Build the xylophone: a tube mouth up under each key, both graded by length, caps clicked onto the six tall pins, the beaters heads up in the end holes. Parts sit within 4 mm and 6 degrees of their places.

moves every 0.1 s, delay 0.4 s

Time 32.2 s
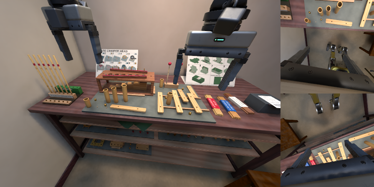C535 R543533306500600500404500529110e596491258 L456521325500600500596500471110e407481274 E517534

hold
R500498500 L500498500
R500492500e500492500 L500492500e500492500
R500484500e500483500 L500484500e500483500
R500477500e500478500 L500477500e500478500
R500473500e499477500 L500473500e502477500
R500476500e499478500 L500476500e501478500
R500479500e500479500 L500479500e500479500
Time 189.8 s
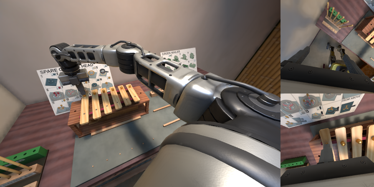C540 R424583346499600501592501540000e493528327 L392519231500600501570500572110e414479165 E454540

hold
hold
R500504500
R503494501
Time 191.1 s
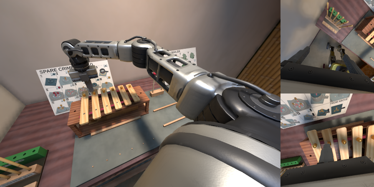C540 R436581349500600500592500540000e506526334 L392518231500600500570500572110e415478164 E454540

R501518500
hold
hold
R501507500
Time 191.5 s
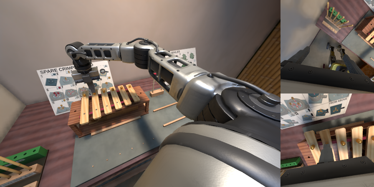C540 R436583350499600501592501540000e507527335 L392519231500600501570500572110e414479165 E454540

R503496501
R516491505
R530489509
R530497510
R521506508
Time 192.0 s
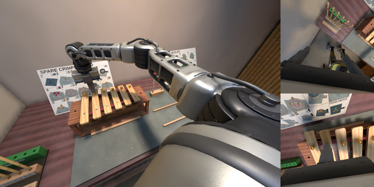C540 R436583350499600501592500540000e507527335 L392519231500600500570500572110e415479165 E454540

R511512504
R504513501
R500513500
R500517500
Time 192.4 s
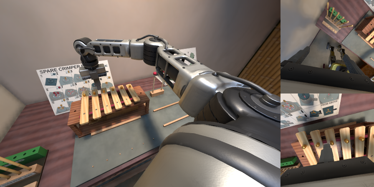C540 R445579352500600500592500540000e517526339 L392518231500600500570500572110e415478164 E454540

R500518500
hold
hold
hold
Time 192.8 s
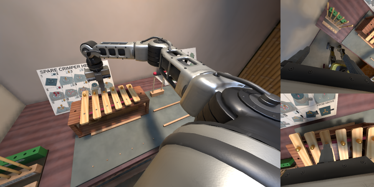C540 R449583354499600501592501540000e520527340 L392519231500600500570500572110e415479165 E454540

R501507500
R503496501
R516491505
R529489510e529491505
R530497510
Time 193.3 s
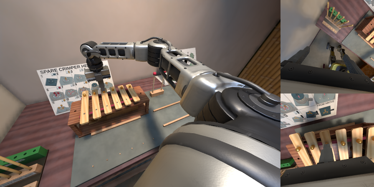C540 R448583355499600501592501540000e519527340 L392519231500600501570500572110e414479165 E454540

R521506507
R511512504
R503513501
R500513500
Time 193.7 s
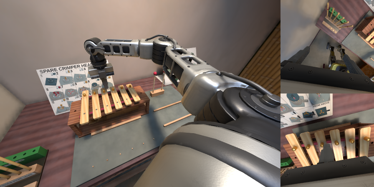C540 R454580355500600500592500540000e526525341 L392519231500600500570500572110e415478164 E454540

R500518500
R501519500
hold
hold
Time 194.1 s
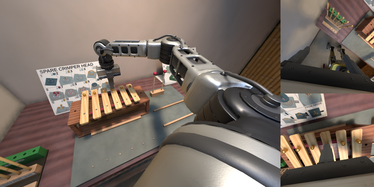C540 R461582358499600500592500540000e532526342 L392518231500600500570500572110e415478165 E454540

R500507501
R503496501
R516491506
R529489510
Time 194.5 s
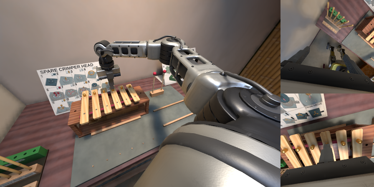C540 R461583359499600501592501540000e531526342 L392519231500600501570500572110e414479165 E454540

R530497510
R522506507
R510512504
R503513501
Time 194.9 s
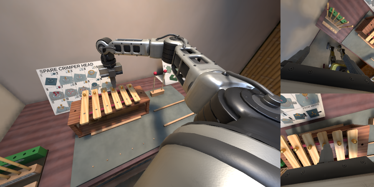C540 R464581359500600500592500540000e535525341 L392518231500600500570500572110e415478164 E454540

R500513500
R501518500
R501519500
hold
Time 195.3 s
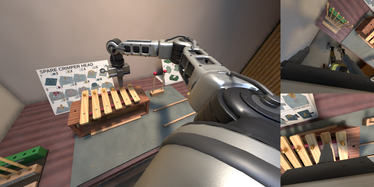C540 R474582362500600500592500540000e543526342 L392518231500600500570500572110e415478164 E454540

hold
R501507500
R503496501
R516491506
R529489509
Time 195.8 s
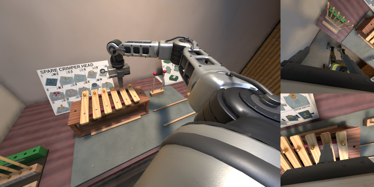C540 R473583363499600501592501540000e543527343 L392519231500600501570500572110e415479165 E454540

R530497509
R522506508
R511512504
R503513501
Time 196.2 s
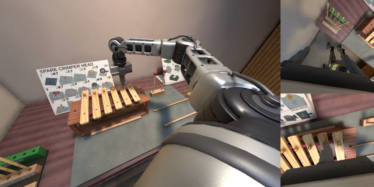C540 R478580364500600500592500540000e545526342 L392518231500600500570500572110e415478164 E454540

R500513500
R500518500
R501519500
hold
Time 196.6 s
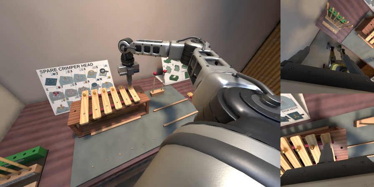C540 R486582367500600500592500540000e553527341 L392518231500600500570500572110e415478164 E454540

hold
R501505500
R503491502e502493499
R514479508
R527471515
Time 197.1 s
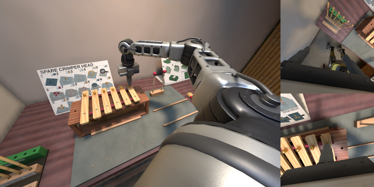C540 R486583367499600501592501540000e553528341 L392519231500600501570500572110e415479165 E454540

R538477521
R542486526500500500540
R544491527500500500540
R544491526500500500540
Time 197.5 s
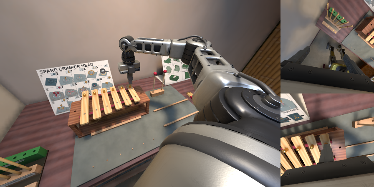C540 R489579368500600500592500540000e555526340 L392519231500600500570500572110e415479164 E454540

R545491526500500500520
R542492525
R534496520
R523499514
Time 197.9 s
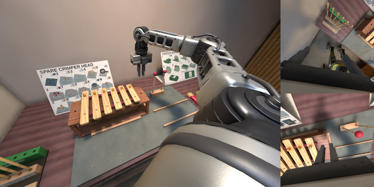C540 R504572377500600500592500540015e565526337 L392519231500600500570500572110e415479164 E454540

R512500508
hold
R500501500
hold
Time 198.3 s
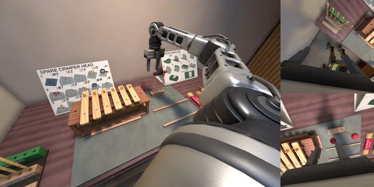C540 R524568389499600500592501540050e570526335 L392519231500600500570500572110e415479164 E454540

hold
hold
R501508500
R501517500
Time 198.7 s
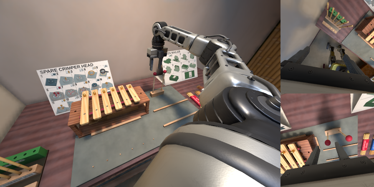C540 R527568391500600500592500540050e571526335 L392519231500600500570500572110e415479164 E454540

R501520500
R501518500
R501514500
R500511500
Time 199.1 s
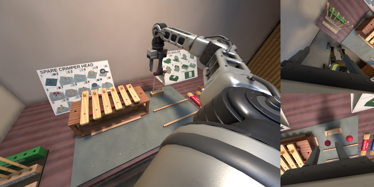C540 R527571391500600500592500540050e571527335 L392519231500600500570500572110e415479164 E454540

R500506500
R500502500
hold
R500500500500500499460
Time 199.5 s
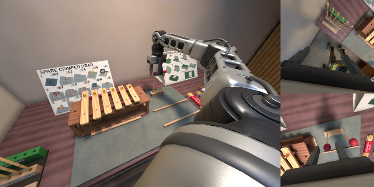C540 R527577391500600500592500540050e572529334 L392519231500600500570500572110e415479164 E454540

R500500500500500499460
R499500500500500500464
hold
hold
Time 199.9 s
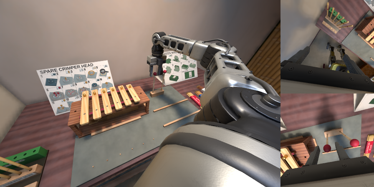C540 R527579391500600500592500540050e572529334 L392519231500600500570500572110e415479164 E454540

hold
R500490500
R500478500
R499464500
R498454499e493486502
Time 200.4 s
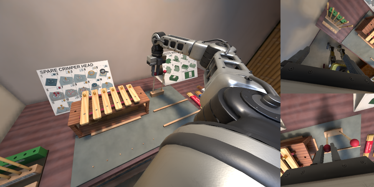C540 R527579391501600500592500540022e572529335 L392519231500600500570500572110e415479164 E454540

R493450496e489483503
R487451491e487483503
R478457486
R470463482
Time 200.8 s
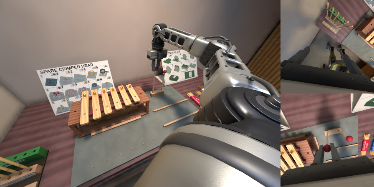C540 R527570391500600500592500540022e571527335 L392519231500600500570500572110e415479164 E454540

R463471478
R459477475e481482502
R458480474e482476499
R458481474e480473497
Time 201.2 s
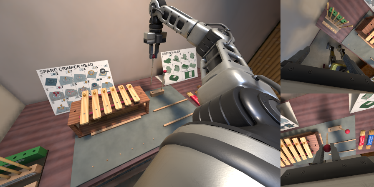C540 R520547386500600500592500540022e566519336 L392519231500600500570500572110e415479164 E454540

R458482474e477473496
R457484474e475474495
R457486474e472476494
R456488474e469481494
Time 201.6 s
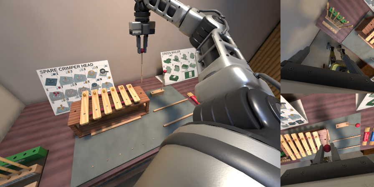C540 R502537375501600500592499540022e557512337 L392519231500600500570500572110e415479164 E454540

R456490474
R455493473
R455496473
R455498472
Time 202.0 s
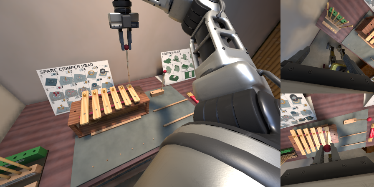C540 R484530364501600500592499540022e546500335 L392519231500600500570500572110e415478164 E454540

R455500473
R455503473
R455506473
R456508473
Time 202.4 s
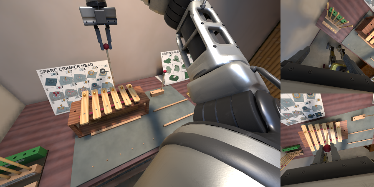C540 R464527352501600500592500540022e531495332 L392519231500600500570500572110e415479164 E454540

R456508473
R456509473
R458514474
R462520477
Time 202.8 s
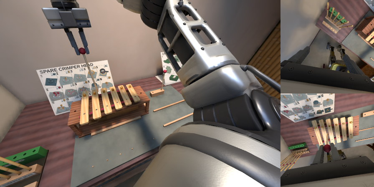C540 R445529340501600500592499540022e514494327 L392519231500600500570500572110e415479164 E454540

R476524486
R489524494
R498515499
R500505500499500500500
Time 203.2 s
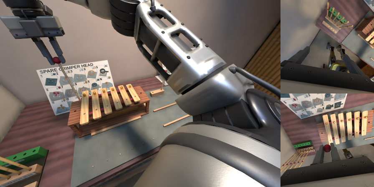C540 R428533330501600500592500540022e496497318 L392519231500600500570500572110e415479164 E454540

hold
hold
R498502499
R495503498501500500500
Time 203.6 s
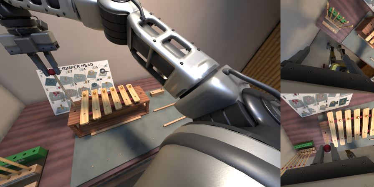C540 R421542326500600500592500540022e491501316 L392519231500600500570500572110e415479164 E454540

R493504497
R493505497501500500500
R496508498
R499510500
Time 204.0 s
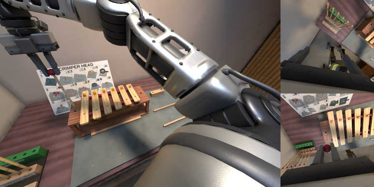C540 R421542326500600499592500540022e491502316 L392519231500600500570500572110e415479164 E454540

R500512500
R500511500e503501503
R500507500
hold
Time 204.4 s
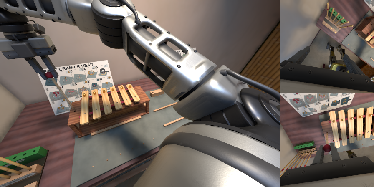C540 R418545325500600501592499539022e488503314 L392519231500600500570500572110e415479164 E454540

hold
hold
R500511500
R500525500
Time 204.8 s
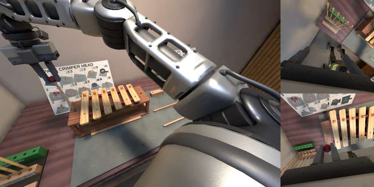C540 R418549325500600500592499539022e489504315 L392519231500600500570500572110e415479164 E454540

R500537501
R500543501
R501542500
R501536499
R500525500
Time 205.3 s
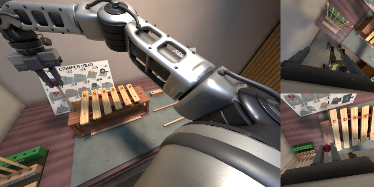C540 R418556325500600501592499540022e490506317 L392519231500600500570500572110e415479164 E454540

R500516500
R500507500
hold
R500501500
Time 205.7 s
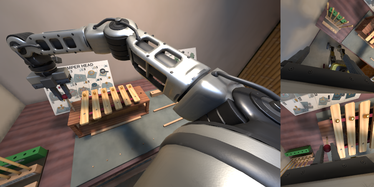C540 R419573325501600500592499540022e490513321 L392519231500600500570500572110e415479164 E454540

hold
R500501500500500500518
hold
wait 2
R500497500
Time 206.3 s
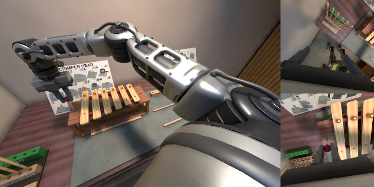C540 R418576325500600500592500539022e490515321 L392519231500600500570500572110e415479164 E454540

R500486500
R502473501
R509463505
R518460511
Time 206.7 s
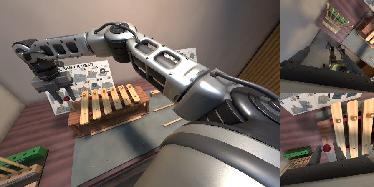C540 R419576325500600500592500539040e490515321 L392519231500600500570500572110e415479164 E454540

R531471518
R540486523500500500510
R545497526e544493523
R546502527e544495520
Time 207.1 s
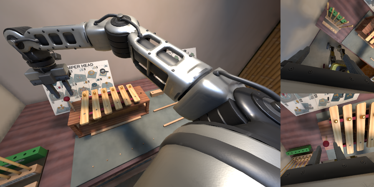C540 R420566326500600501592500539040e492510321 L392519231500600500570500572110e415479164 E454540

R545503526
R545504526
R546504527
R546504527
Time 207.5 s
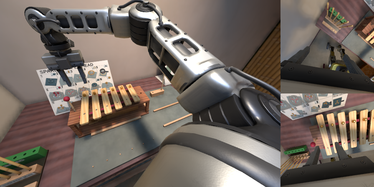C540 R436558335500600501592500539050e508505330 L392519231500600500570500572110e415479164 E454540

R545504526
R545504526
R545504526
R545504526e536507499
